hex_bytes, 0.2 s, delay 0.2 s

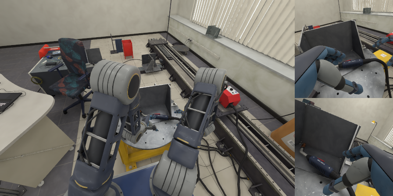R 211 698 483, -54 80 25, -3 -31 95, 81, tips 13 -9 104, 17 84 106, 4 88 105, -10 88 102. L 46 629 397, 65 74 15, 15 7 -99, 72, tips 12 3 104, 18 -82 105, 4 -82 106, -11 -82 102. Camera 866, 0 71 70, 100 0 0

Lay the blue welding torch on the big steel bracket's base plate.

done
